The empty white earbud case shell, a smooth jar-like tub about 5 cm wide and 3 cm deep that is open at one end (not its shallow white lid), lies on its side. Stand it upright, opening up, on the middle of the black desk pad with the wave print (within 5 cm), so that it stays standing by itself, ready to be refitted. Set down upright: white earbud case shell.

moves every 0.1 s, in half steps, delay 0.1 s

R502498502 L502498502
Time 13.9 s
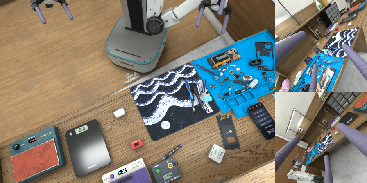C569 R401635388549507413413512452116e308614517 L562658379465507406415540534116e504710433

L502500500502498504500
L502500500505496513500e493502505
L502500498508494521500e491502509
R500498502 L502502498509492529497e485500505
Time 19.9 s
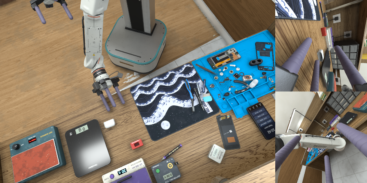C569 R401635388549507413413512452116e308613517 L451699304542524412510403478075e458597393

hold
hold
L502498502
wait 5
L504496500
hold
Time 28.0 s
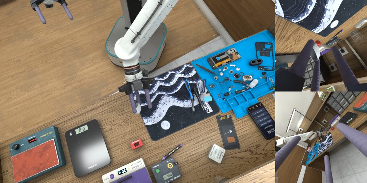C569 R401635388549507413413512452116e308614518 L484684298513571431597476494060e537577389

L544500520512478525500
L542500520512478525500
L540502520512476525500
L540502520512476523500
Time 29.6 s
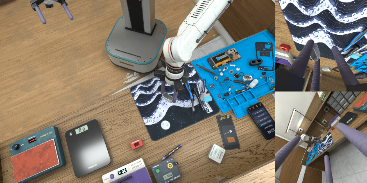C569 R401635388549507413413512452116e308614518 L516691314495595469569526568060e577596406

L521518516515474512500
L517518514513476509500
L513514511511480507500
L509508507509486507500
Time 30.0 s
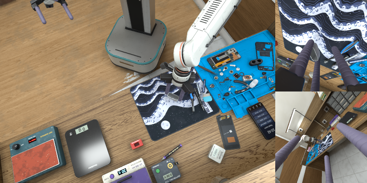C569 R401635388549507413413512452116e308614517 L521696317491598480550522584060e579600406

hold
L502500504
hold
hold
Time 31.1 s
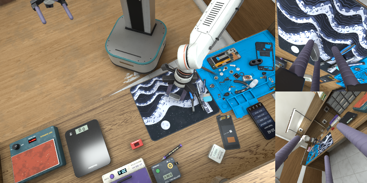C569 R401635388549507413413512452116e308614517 L522697317489598482545521587060e579601406

L500532502502500500500
L500532502
L500524502
L500514502
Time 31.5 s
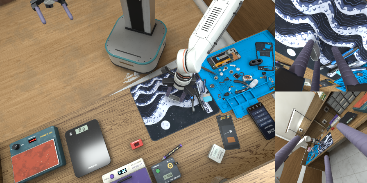C569 R401636388549507413413512452116e308614518 L522704317489598484545519587060e578602405

L500504502
hold
hold
L500500502500500500512
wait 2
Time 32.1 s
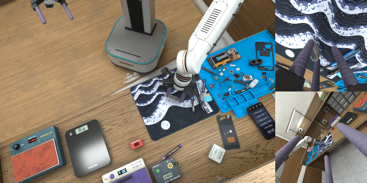C569 R401635388549507413413512452116e308614517 L522705317489598483545520587060e577602404

hold
L500494502
L500480504
L499464506498500500500
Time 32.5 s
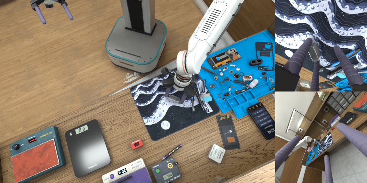C569 R401636388549507413413512452116e308614517 L522705317489598483545520587072e577603404

L499446510494500499500
L499432514492498497500
L498428522486498497500e538526540
L497434526482498496500e548556547
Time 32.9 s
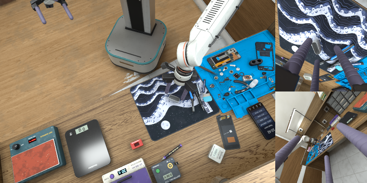C569 R401635388549507413413512452116e308614517 L522692319490597478545524586072e585604412

L499448526482496496500e537560538
L498460522486498497500e525552529
L499478514492498497500e511532511
Le500504500
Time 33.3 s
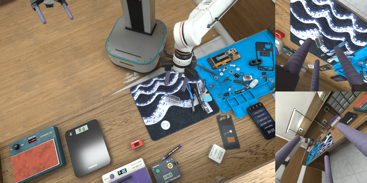C569 R401635388549507413413512452116e308614518 L521683324492594467544533583072e591615419

hold
hold
hold
hold
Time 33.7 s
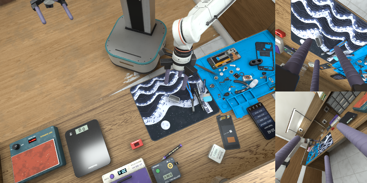C569 R401636388549507413413512452116e308614517 L521682324493594466544533583072e591616419

hold
hold
hold
hold
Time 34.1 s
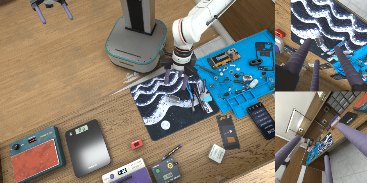C569 R401635388549507413413512452116e308614517 L521682324493594466544533583072e591616419

hold
hold
hold
hold
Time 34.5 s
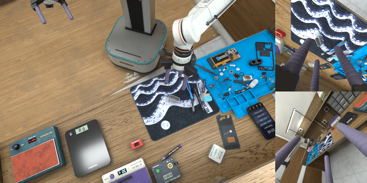C569 R401635388549507413413512452116e308614517 L521682324493594466544533583072e591616419

done
